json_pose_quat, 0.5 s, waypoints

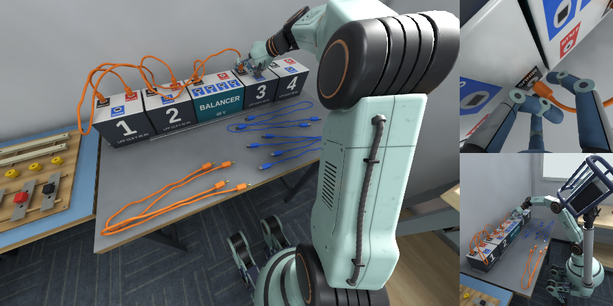R 674 -139 139, 67 36 -65, 58 31 76, 38, tips 0 28 102, 23 13 147, -22 13 147. Base. Camera 87 180 448, 54 -24 -81, -41 -91 0
{"arm": {"position": [0.674, -0.139, 0.139], "rotation": [0.214, 0.468, 0.779, 0.358], "gripper": 0.038, "thumb": [0.000, 0.028, 0.102], "index": [0.023, 0.013, 0.147], "middle": [-0.022, 0.013, 0.147]}, "base": [0.000, 0.000, 0.000]}

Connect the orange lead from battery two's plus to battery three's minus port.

{"arm": {"position": [0.677, -0.137, 0.178], "rotation": [0.139, 0.615, 0.758, 0.167], "middle": [-0.023, 0.013, 0.147]}}
